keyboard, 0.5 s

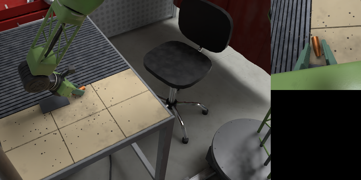R -233 828 782, 47 76 44, 68 0 -73, 36. Camera 836, 0 73 69, 100 0 0

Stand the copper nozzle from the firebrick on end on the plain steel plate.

> x36
